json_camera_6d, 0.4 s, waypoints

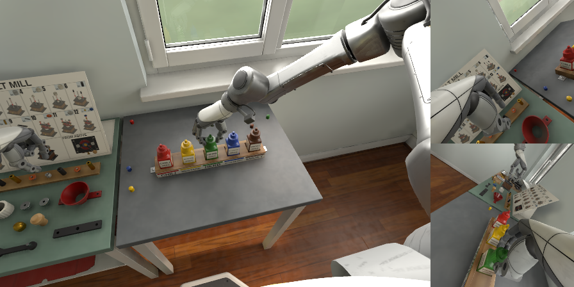R -16 -12 708, 1 63 78, -100 3 -2, 26, tips 15 29 134, 26 72 135, 7 71 135, -11 47 60. L -462 47 558, 0 63 78, 2 78 -63, 13, tips 15 -30 134, 17 -71 135, 7 -47 81, -11 -44 72. Base. Head -13 51. Camera 657, 0 -63 -78
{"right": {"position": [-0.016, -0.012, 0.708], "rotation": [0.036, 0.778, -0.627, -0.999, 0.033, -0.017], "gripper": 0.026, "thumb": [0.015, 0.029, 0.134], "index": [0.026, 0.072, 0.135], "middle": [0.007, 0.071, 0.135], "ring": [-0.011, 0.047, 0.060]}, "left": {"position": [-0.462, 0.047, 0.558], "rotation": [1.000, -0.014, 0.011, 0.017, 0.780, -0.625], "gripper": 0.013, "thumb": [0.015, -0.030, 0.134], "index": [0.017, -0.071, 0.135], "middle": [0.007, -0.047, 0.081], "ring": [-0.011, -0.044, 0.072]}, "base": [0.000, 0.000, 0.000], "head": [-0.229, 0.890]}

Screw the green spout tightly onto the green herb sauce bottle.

{"right": {"position": [-0.018, -0.012, 0.709], "rotation": [-0.795, 0.468, -0.387, -0.607, -0.623, 0.493], "gripper": 0.012, "thumb": [0.013, 0.050, 0.128], "index": [0.024, 0.062, 0.133], "middle": [0.007, 0.062, 0.132], "ring": [-0.011, 0.046, 0.061]}, "left": {"position": [-0.462, 0.047, 0.559], "rotation": [0.999, -0.030, 0.015, 0.033, 0.779, -0.626], "gripper": 0.012, "thumb": [0.015, -0.031, 0.134], "index": [0.016, -0.071, 0.136], "middle": [0.007, -0.047, 0.081], "ring": [-0.011, -0.044, 0.072]}, "base": [0.000, 0.000, 0.000], "head": [-0.228, 0.890]}
